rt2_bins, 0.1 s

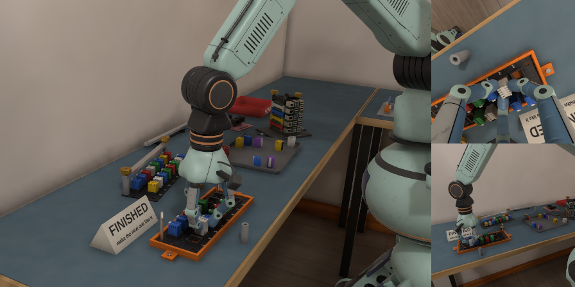R 301 435 42, 1 0 -100, 86 52 1, 17, tips 0 -17 146, 14 8 146, -14 8 146. Base. Camera -42 1105 465, 41 -85 -34, -89 -45 5

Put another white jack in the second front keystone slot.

0 128 128 126 128 128 128 250 128 128 128 128 128 128 128 128 128 128 128 128
